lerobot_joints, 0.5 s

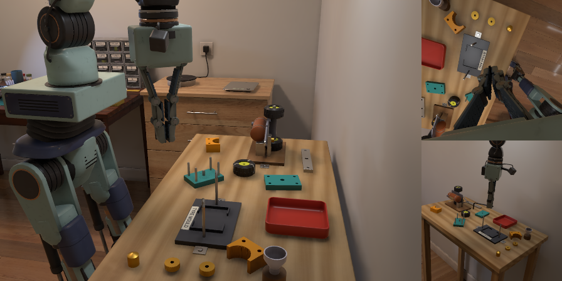R joints 16 29 -29 102 17 54 2, 411 -300 208, 0 1 -100, -81 -59 0, 3. Torso joints 442. Base. Camera 664 -918 430, -25 91 -34, 97 26 -1
{"j1.pos": 16.1, "j2.pos": 28.7, "j3.pos": -28.7, "j4.pos": 101.6, "j5.pos": 16.7, "j6.pos": 54.4, "j7.pos": 1.9, "grip.pos": 2, "t1.pos": 441.8, "forward.pos": 0.0, "left.pos": 0.0, "turn_left.pos": 0.0}

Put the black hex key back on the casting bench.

{"j1.pos": 20.0, "j2.pos": 41.1, "j3.pos": -29.3, "j4.pos": 100.0, "j5.pos": 18.4, "j6.pos": 46.1, "j7.pos": 2.6, "grip.pos": 0, "t1.pos": 441.8, "forward.pos": -0.1, "left.pos": 0.1, "turn_left.pos": 0.0}
